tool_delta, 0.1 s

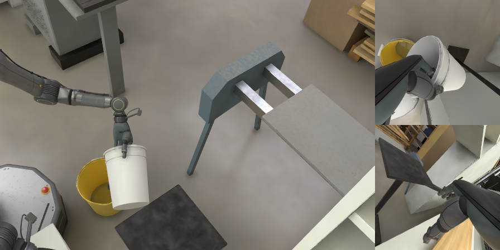R -210 1062 226, 31 93 -22, 93 -34 -14, 114, tips 18 -13 147, 25 124 148, 5 125 149, -15 125 145, -33 123 122. L -196 1535 880, -1 13 -99, -16 -98 -13, 0, tips 19 -45 147, 26 -61 149, 5 -61 149, -14 -60 143, -32 -72 129. Camera 2131, 5 82 57, 100 -6 0

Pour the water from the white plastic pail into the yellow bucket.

R500500500500500500500 L551543502516479505501t500472488i496521490m501509496r500501499l500501500
